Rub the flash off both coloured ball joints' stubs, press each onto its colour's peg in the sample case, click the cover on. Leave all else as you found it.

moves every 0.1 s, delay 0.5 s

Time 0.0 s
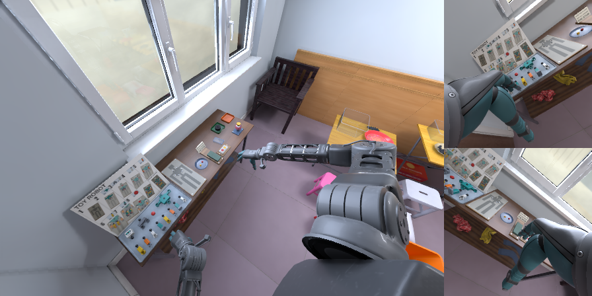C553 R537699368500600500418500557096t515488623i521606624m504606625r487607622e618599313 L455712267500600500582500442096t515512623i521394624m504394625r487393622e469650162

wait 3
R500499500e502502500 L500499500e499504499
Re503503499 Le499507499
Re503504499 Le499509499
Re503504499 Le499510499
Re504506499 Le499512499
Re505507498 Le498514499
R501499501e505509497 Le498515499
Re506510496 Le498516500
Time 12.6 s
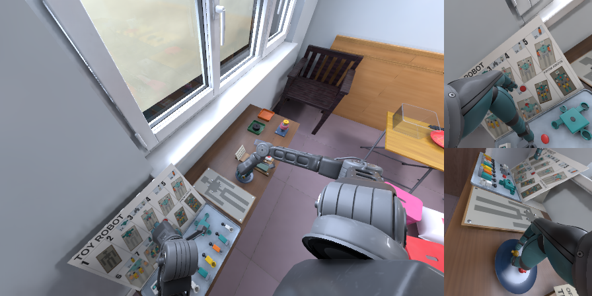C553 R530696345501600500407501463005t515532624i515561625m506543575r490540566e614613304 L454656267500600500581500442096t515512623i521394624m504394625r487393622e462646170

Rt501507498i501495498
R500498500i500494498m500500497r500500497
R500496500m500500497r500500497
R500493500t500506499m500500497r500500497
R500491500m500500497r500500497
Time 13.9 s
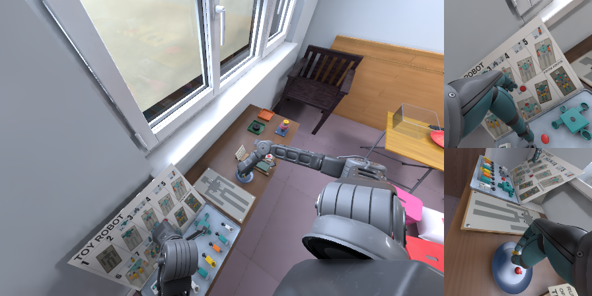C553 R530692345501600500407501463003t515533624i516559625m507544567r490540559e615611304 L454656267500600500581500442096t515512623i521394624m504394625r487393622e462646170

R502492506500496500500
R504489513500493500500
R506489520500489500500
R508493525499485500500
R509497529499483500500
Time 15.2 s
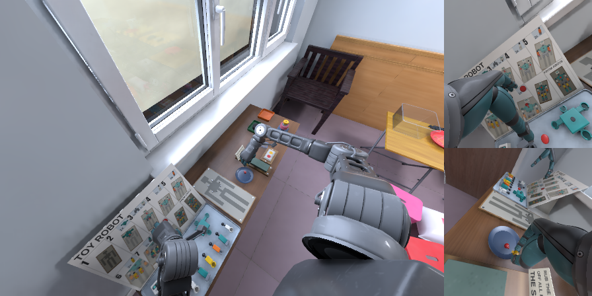C553 R537687364500600499429500430003t515533624i516559625m507545565r490542558e602610320 L454656267500600500581500442096t515512623i521394624m504394625r487393622e462646170

R502503503
R501501501
R500501501
hold
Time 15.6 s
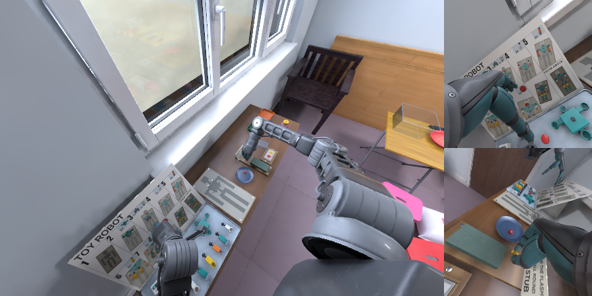C553 R540690375500600499442500419003t515533624i516559625m507545565r490542558e591612325 L454656267500600500581500442096t515512623i521394624m504394625r487393622e462646170

hold
hold
hold
R502501499t501509497i501493498m500500499r500501499
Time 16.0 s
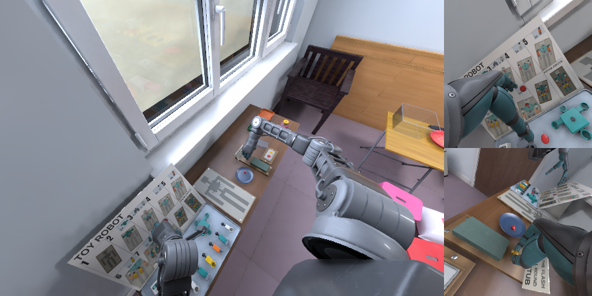C553 R540691376500600500442500418003t515533624i516559625m507545565r490542558e590613325 L454656267500600500581500442096t515512623i521394624m504394625r487393622e462646170

R503502498
R505503497t501510497i501492497m500500498
R506504497i502491497r500500499
R506505497
R504504498
R501503499
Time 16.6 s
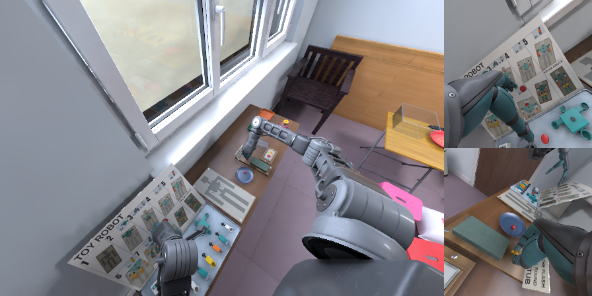C553 R541691375500600500442500418003t515534624i516559625m507545564r490542557e591613325 L454656267500600500581500442096t515512623i521394624m504394625r487393622e462646170

R500502500
hold
hold
hold
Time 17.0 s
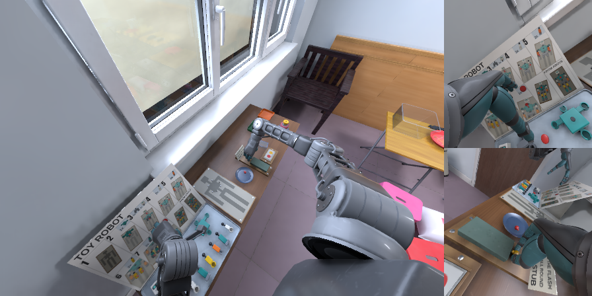C553 R543693374500600500442500418002t515535624i517559625m507545563r490543556e592613324 L454656267500600500581500442096t515512623i521394624m504394625r487393622e462646170

R500500500
R501499500t500506498i500493498
Rt500502499i500498499
Rt500499500i500501500
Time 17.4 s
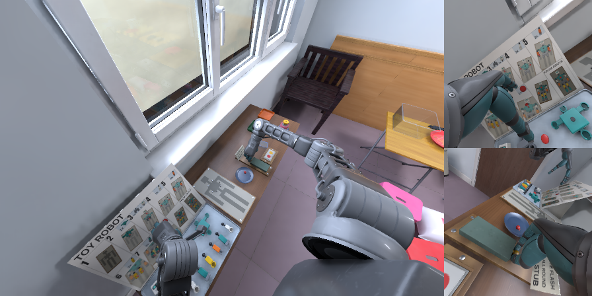C553 R543694374500600500442500418002t515535624i517559625m507545563r490543556e592613324 L454657267500600500581500442096t515512623i521394624m504394625r487393622e462646170

Rt500497500i500503500
Rt500496500i500504500
hold
Ri500503500m500500502r500499503
Rt500498500i499502500m500498507r500498506
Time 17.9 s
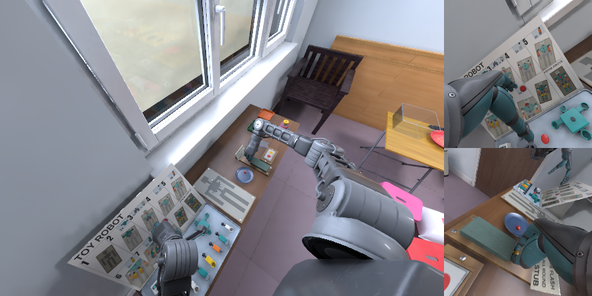C553 R544693374500600500442500418004t515534624i516560625m507545563r490543556e592613324 L454656267500600500581500442096t515512623i521394624m504394625r487393622e462646170

Rm500498508r500497507
Rt500498501m500498505r500499506
Rm499499503r500500504
Rm499500502
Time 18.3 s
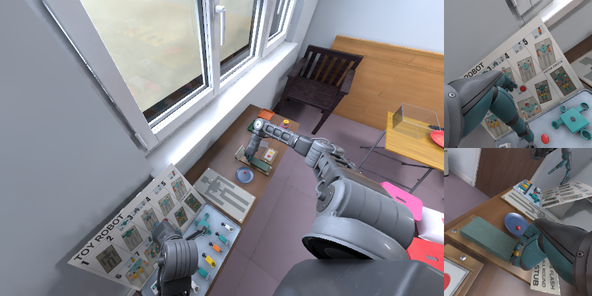C553 R544693374500600500442500418010t515530624i516564625m507545563r490542556e592613324 L454656267500600500581500442096t515512623i521394624m504394625r487393622e462646170

Rm500500502r500500502
Rm500501502r500500501
R499500500
R498500501m500501502
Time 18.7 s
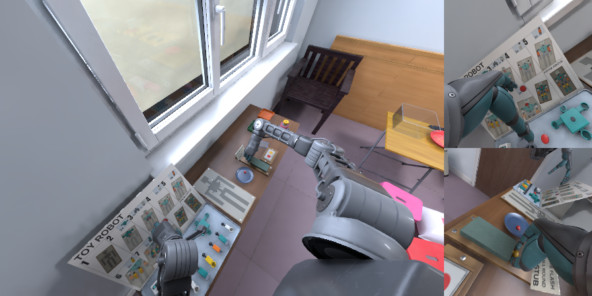C553 R544693374500600500442500418011t515528624i515565625m507542570r490540564e592613324 L454656267500600500581500442096t515512623i521394624m504394625r487393622e462646170

hold
R499501500
hold
hold
R500501500t500506500i500496500
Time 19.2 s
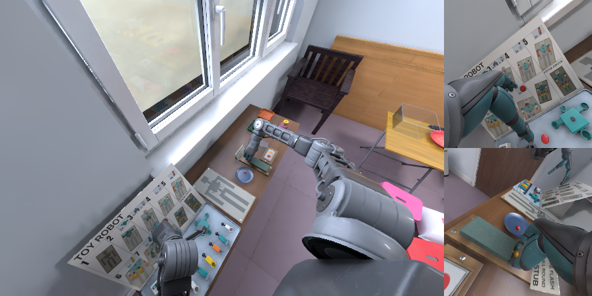C553 R543693374500600500442500418012t515528625i515566625m506543573r490540566e592613324 L454656267500600500581500442096t515512623i521394624m504394625r487393622e462646170

hold
Ri500496500
Rt500507499i500496500
Rt500507499i500496500
Ri500496500
Rt500502499i500498499
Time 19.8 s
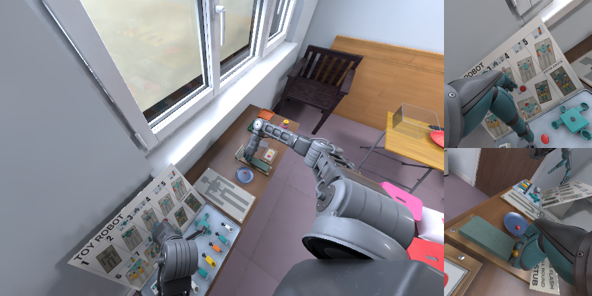C553 R543694375500600500442500418010t515529625i515564625m507543574r490540566e591613324 L454656267500600500581500442096t515512623i521394624m504394625r487393622e462646170

Rt501506498i501494498m500500499r500500499
Rt501508498i501493498m500500497r500500497
Rt501508498
Rm500500497r500500497
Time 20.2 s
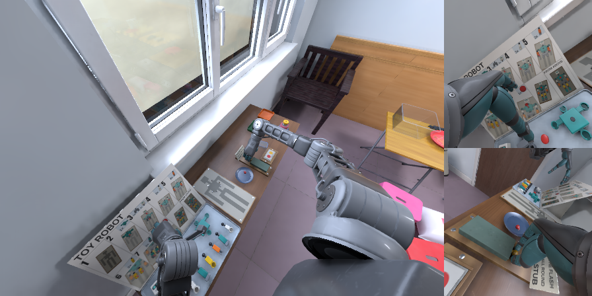C553 R543694375500600500442500418003t515534625i516560626m507543574r490540566e591613324 L454657267500600500581500442096t515512623i521394624m504394625r487393622e462646170

Rt501508498m500500497r500500497
Rm500500497
R500501500499500499500t501510497i501493497m500500497r500500497
R500500503496501495500t501511497i501491497m500500497r500501497
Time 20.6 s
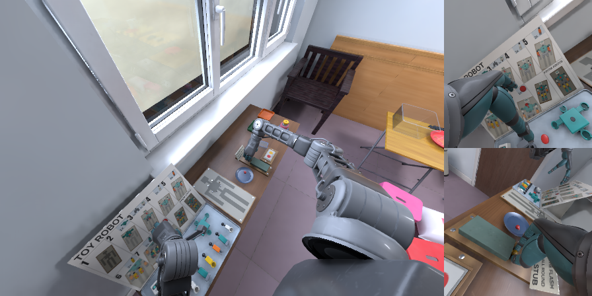C553 R543694375500600500442500418002t515534625i516559625m507543572r490540564e591613324 L454656267500600500581500442096t515512623i521394624m504394625r487393622e462646170

R499499506493503490500t501511497m500500497
R500499508493505488500t502509498m500500497r500501498
R501499507494504489500t501505499i501494499m500501498r500501498
R499500498496502493500t501504499i501495499m500501500r500501500
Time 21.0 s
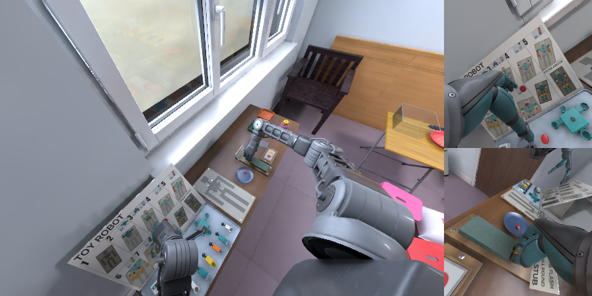C553 R543694375501600500442500418002t515535625i516559625m507544568r490540560e591613324 L454657267500600500581500442096t515512623i521394624m504394625r487393622e462646170

R495500490m500500501r500500501
R494501486m500500502r500500502
R494501488r500499502
R499500498t502506498
